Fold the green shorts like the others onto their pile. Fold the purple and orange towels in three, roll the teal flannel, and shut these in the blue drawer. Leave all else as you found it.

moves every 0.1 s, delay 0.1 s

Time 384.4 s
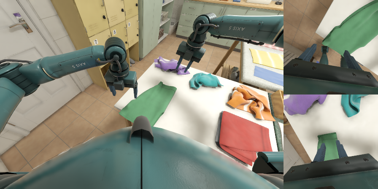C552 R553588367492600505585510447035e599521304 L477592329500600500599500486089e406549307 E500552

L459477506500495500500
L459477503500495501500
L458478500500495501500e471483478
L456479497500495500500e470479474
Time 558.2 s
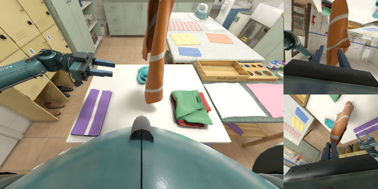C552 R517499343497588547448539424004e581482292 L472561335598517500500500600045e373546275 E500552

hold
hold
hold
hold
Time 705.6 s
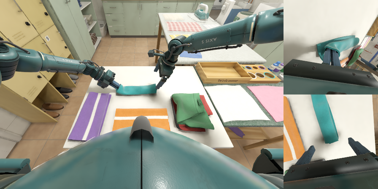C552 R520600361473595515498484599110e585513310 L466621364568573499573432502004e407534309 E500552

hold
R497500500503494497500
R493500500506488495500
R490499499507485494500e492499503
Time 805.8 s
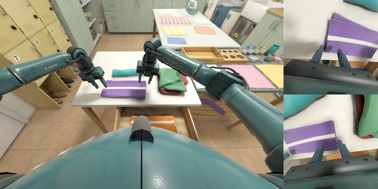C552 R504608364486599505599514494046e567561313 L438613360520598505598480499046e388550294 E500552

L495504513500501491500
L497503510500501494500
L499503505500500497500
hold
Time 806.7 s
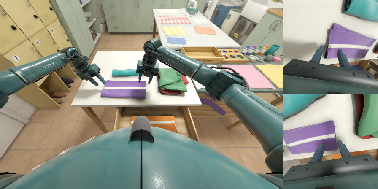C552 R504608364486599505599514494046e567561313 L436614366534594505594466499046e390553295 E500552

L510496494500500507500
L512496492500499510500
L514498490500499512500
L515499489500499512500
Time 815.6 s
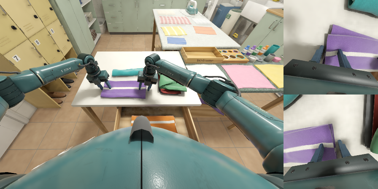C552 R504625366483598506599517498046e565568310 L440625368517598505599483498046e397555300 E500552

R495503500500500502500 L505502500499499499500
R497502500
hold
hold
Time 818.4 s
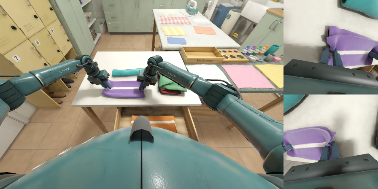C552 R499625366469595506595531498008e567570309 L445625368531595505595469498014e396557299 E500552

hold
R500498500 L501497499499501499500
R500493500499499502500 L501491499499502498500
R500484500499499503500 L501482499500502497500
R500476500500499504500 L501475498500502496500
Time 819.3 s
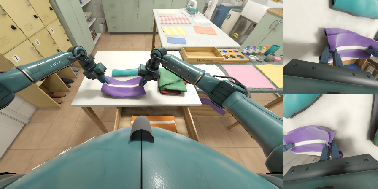C552 R500612364463593505593537499008e572567309 L445611366537593503593463496014e392552297 E500552

R507490482 L505491481
R510495476500500499500 L509495474500499501500
R513498470500499498500 L512498468500499502500
R514499468500499498500 L514499466500499502500
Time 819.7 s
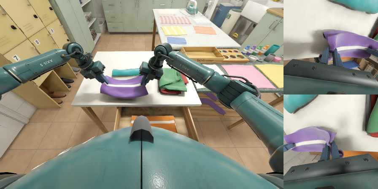C552 R502606357463593506593537500008e579566307 L448606358537593504593463496014e387550293 E500552

R515500468500499498500 L514500466500499502500
R515501469500499497500e520506487 L515500468500500502500
R516501472501499497500 L516500470501500503500
R517501473501500497500 L517501471501499503500
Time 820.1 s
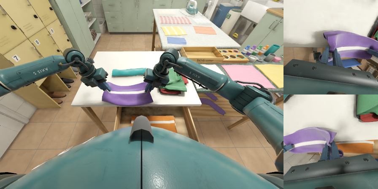C552 R508606344466594506594534501008e589568302 L454605344534594505594466497014e383550288 E500552

R518502474501500497500 L518502472501499503500
R519503474501499497500 L519503473501500503500
R520504476501499496500 L520503474501500503500
R521504476501500496500 L521504475501499503500
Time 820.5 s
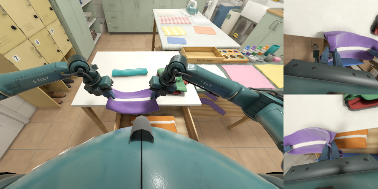C552 R516607333470595508595530502008e597569297 L462606333530595507595470497014e382550288 E500552

R521504477501500496500 L521504477501499503500e510501511
R522505479501499496500 L523504478501500504500
R524506481501500496500 L524505479501500504500
R527507481502500495500 L527507480502499505500
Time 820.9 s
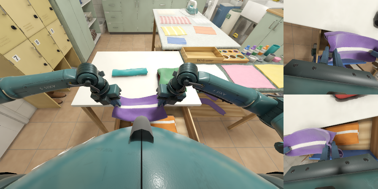C552 R524608323475596509597525503008e605568290 L471607323525596509597475498014e386551292 E500552

R529509482502501494500 L529509482502499506500
R529512483502501494500 L530510483502499506500
R526514486502501494500 L526512486502499506500
R521515490502500493500 L521515489502500505500
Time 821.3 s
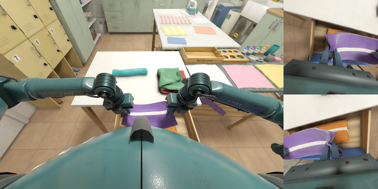C552 R536612315482598512598518502008e614566281 L482611315518598512598482499014e398555301 E500552

R514519495502500493500 L515520494503500505500
R509525498503501494500 L509524498503499505500
R506531499504501495500 L505530499503499505500
R504534500504501495500 L503533500503499504500
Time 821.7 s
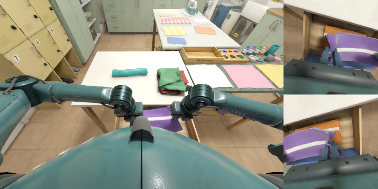C552 R542620312490598516600509502008e617566277 L489619312510598516600490499014e409560305 E500552

R502532501503501496500 L502532501503499503500
R501528502502501497500 L501528502503500502500
R500521502502500498500 L500521502
R500515502 L500514502501500501500
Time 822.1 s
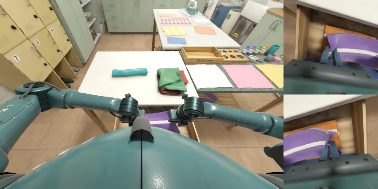C552 R543633313496598520600504501008e615571276 L490632312505598520600495500014e414567305 E500552

R500508502 L499508502
hold
hold
hold
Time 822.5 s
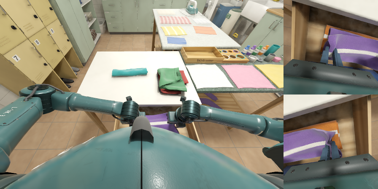C552 R543637313496598521600504501008e614573275 L490636313504598521600496500014e414568304 E500552

hold
L500499500501500500500
R500499501 L500499501500500500500
R500499503499500500500 L500500503498500500500
R501499506497500500500 L499500506497500500500
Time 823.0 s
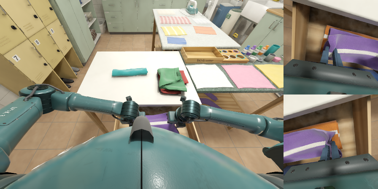C552 R543637314496598521600504501008e614573275 L490636313504598521600496500014e414568304 E500552

R501500508495500500500 L498500508496500500500
R501500508494500500500 L499500509494500500500
R500500508494500500500 L499501509493500500500
R500501509494500500500 L500502508494500500500
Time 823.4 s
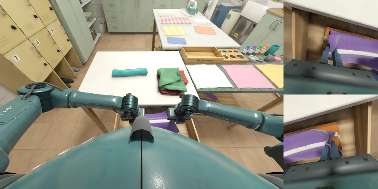C552 R544637317496599514600504501008e613572278 L490636317504599514600496500014e414567305 E500552

R500504508494500500500 L500505508494500499500
R500508507495500500500 L500508507495500499500
R499511504495500500500 L500511505495500500500
R500512501496500499500 L500512501496500500500
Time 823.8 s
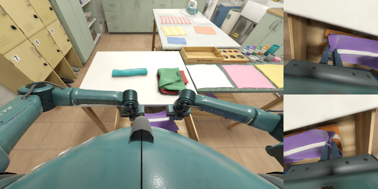C552 R544639320496600506600504501008e610573281 L489639320504600506600496500014e414567305 E500552

R500512499497500499500 L500513499497500500500
R500513497498500500500 L500513497498500500500
R500513496 L500512496
R501511496 L500511496
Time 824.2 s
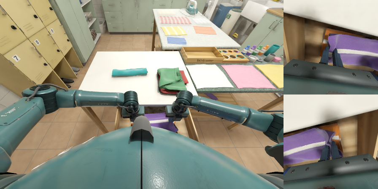C552 R544644319496600501600504501008e608575282 L489644319504600501600496501014e416569305 E500552

R500509495 L500510495501500500500
R500508495501501499500 L500508495
R500506496 L500506496501500500500
R500504498501500500500 L500503498
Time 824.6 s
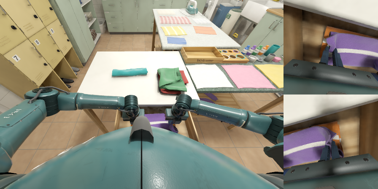C552 R544648318496600502600504500008e608576280 L489648317504600502600496500014e416571304 E500552

L500501499
hold
hold
R500501499 L500502500
R500504499 L500504500
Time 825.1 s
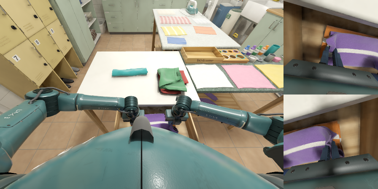C552 R544649317496600503600504500008e608576280 L489648317504600503600496501014e416571303 E500552

R500506500 L500506500
R500506500 L500506500
R500506500 L500506500
R500507500 L500506500
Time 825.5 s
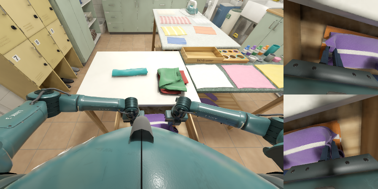C552 R544651317496600503600504500008e608577280 L489650317504600503600496501014e417572303 E500552

R500499500 L500499500
hold
hold
hold
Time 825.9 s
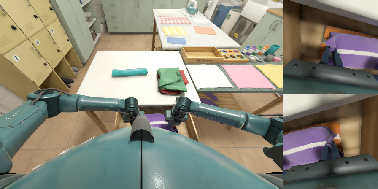C552 R544651317496600503600504500008e608577280 L489650317504600503600496500014e417572303 E500552

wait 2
R500499503 L499499502
R500499505500500501500 L499498505
R501498507 L499497507501500499500
R501498506 L499497506
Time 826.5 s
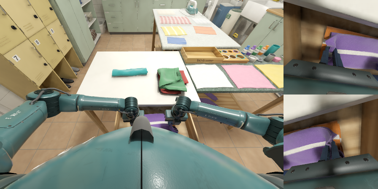C552 R544650318495600503600505501008e608577280 L489650318504600503600496501014e417572303 E500552

R501498504501500500500
R500500502 L500499501
hold
hold
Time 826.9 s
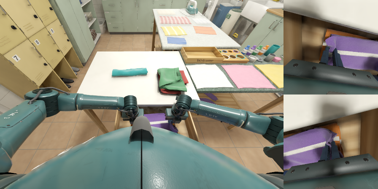C552 R544650320495600503600505501008e608576280 L489649319505600503600495501014e416571303 E500552

hold
hold
hold
R501501500
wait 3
R503500500500500500540 L497500500500500501536
R506499500499500499540 L495499501
R507499500499500498540 L493498501499500502500
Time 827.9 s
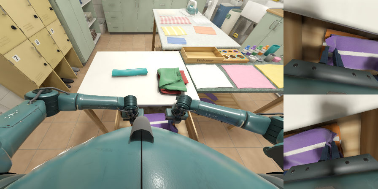C552 R544650320495600503600505501008e608576280 L489649319505600503600495500021e416571303 E500552

R507499501500500498540 L494499501
R504500500500500499540 L496499500
R502500500500500499540
R500500500500500499536 L500500500
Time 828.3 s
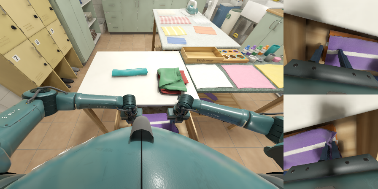C552 R547650320496600503600504501014e609575280 L486649319503600503600497500050e415571303 E500552

hold
hold
hold
hold
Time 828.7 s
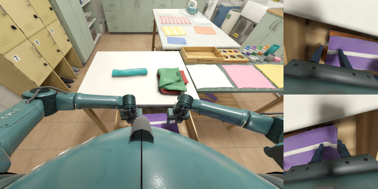C552 R547650320497600503600503501050e609576280 L486649319503600503600497500050e415570303 E500552

hold
R500495500 L499495499
R500490499501500501500 L499490499501500500500
R501483499502500501500 L499484499502500500500
R501479499 L499480498502500500500
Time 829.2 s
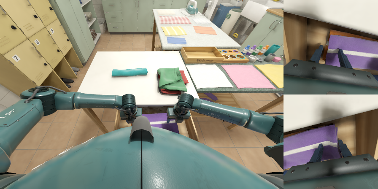C552 R547648319497600503600503501050e610575280 L486647319503600503600497500050e414570303 E500552

R501474500501500500500 L499475499
R500472499 L499472500
R500471500500500501500 L499471500
R500471501 L500471500
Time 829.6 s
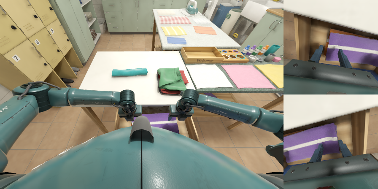C552 R547637319496600505600504501050e612571280 L486637319503600505600497500050e412565305 E500552

R500470502 L500471501500500499500
R500471502 L500471502
R500473502500500501500 L500473502
R500476502 L500476502
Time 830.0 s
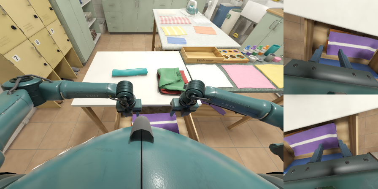C552 R547625320496600505600504501050e614566281 L486625319504600505600496501050e410560306 E500552

R500481502 L500481503
R499486502 L500486502
R500493501 L500493501500501499500
L500498500
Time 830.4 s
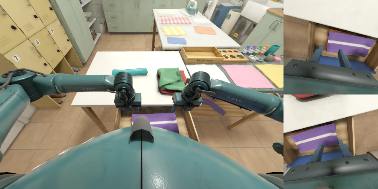C552 R547617320495600505600505500050e615563282 L486616320504600505600496501050e409556307 E500552

R500500500 L500500500500500500500
hold
hold
R500499500500501500528 L500499502500497500540
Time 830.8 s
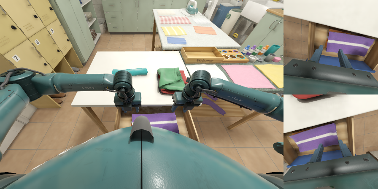C552 R547616321495600505600505501050e615563282 L486616320505600505600495500050e409555307 E500552

R499497501500503501500 L499496504500494499540
R499495502500505501500 L498494507501490499540
R498494502500506501500 L498492509501487499540
R498493502500506501500 L498490511501484499538
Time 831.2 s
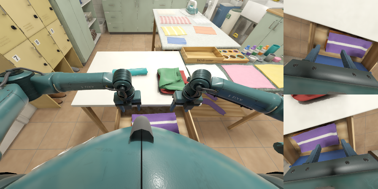C552 R547615321494600505600506497071e615563282 L485614322505600506600494508072e408555307 E500552

R498493502500507501500 L498489512501482498500
R498492502499508502500 L498490513501482498500
R497492502499508502500 L497490513501482498500
R497493503500508501500 L497490513501482498500
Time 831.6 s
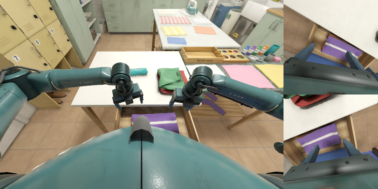C552 R546612322493600506599508487078e615563283 L485610327506599509594492532108e408554307 E500552

R497494503500508501500 L497491513501482498500
R497493503500508501500 L498493514501482498500
R498493503500508502500 L498493514501482498500
R498494503500508502500 L498494514501482498500
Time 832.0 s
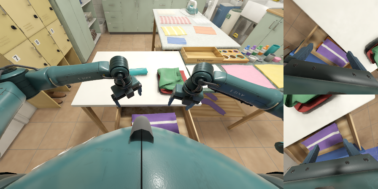C552 R545609323491599506596510475078e614562284 L483606332506599512583488555110e407553307 E500552

R498495502499508501500 L498495514501482498500
R497495503499508501500 L498496515501482498500
R497494503499508502500 L498497515501482498500
R497494503500508502500 L498498516502483497500
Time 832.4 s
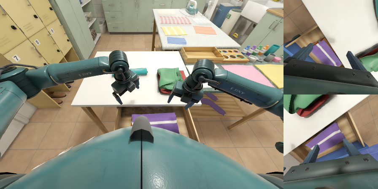C552 R544607324490599507592512464078e613562285 L483604338506599514565485575110e408553308 E500552

R497495503499508502500 L498498516503483496500
R496495504499509502500 L498498517503483495500
R496495504499509502500 L498498518503482495500
R497495503499509502500 L498498518503482495500
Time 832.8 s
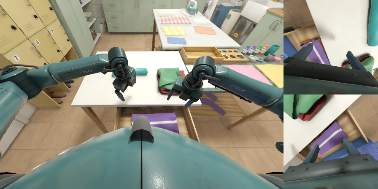C552 R543605326488599507587514453078e613562286 L482603345507598519543480588110e408553307 E500552

R497495503499509502500 L498498518503483496500
R497495504499509502500 L498499519503483496500
R497496504499508502500 L498499519503483496500
R497496504499508502500 L498499519503483495500
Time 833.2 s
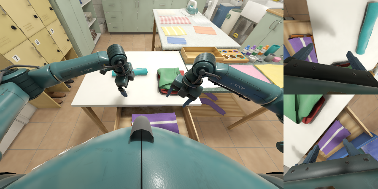C552 R541602327486599507579516441078e612562287 L481602353507597525518474595110e409554307 E500552

R497496504499508502500 L498499518503484495500
L499499511502489497500
R499499501500502501500
hold
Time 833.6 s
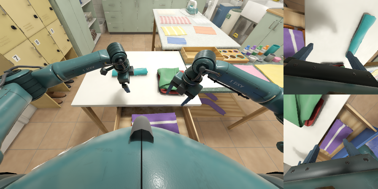C552 R540601329484598508573517434078e611563287 L480602359507595530496470595110e410555308 E500552

L499500500
L499500502500499500500
R499499501500503501500 L499500508501493498500
R497497503499507501500 L499499515502487497500
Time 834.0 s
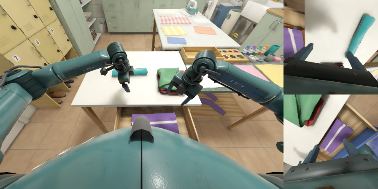C552 R540601329483598508572518433078e611563287 L480602360507595530495470595110e410555308 E500552

R496497504499509502500 L498499518502483496500
R496497505499509502500 L498499519502482495500
R497497504499509502500 L498499519503483495500
R497497504499509502500 L498499519503483496500
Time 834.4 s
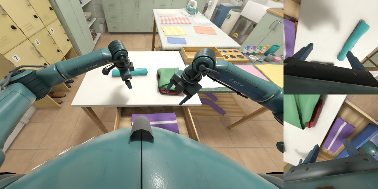C552 R539600330482598509564519425078e610563288 L479602366505594534472469591110e412556309 E500552

R497498504499509502500 L499499519503483495500
R496499504499509502500 L499500518503483495500
R496499504499509502500 L499501517503483494500
R496499504498509502500 L498501517503484493500
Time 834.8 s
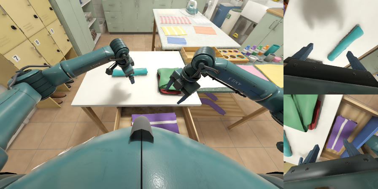C552 R537599332480598510553519417078e609563289 L478601374503592539449468580110e416557310 E500552

R497499504498509502500 L498502518504484492500
R497499504498508502500 L499502518504484492500
R497499504498508502500 L500503517504484492500
R496499504498509501500 L499504518504484492500
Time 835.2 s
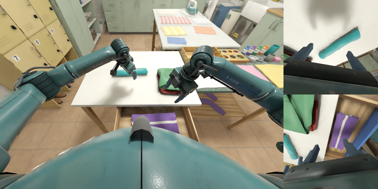C552 R536598333479597510542518411078e608564290 L478602382503590544429471564110e419559310 E500552

R496499504499509501500 L499505517503484492500
R496499505499509501500 L499505517503484492500
R497499505498509502500 L499505517504484492500
R497499504498509502500 L499506518504484492500
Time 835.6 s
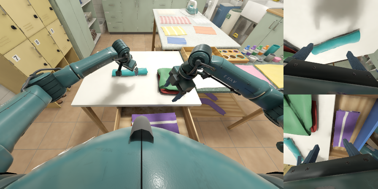C552 R534598335478597511529517406078e607565291 L477604389502587549413478544110e422561310 E500552

R496500504498509502500 L499507518504484492500
R496500504498509502500 L499508517504484492500
R496500504498509502500 L499508516503484492500
R497499504499508501500 L499507516503484493500
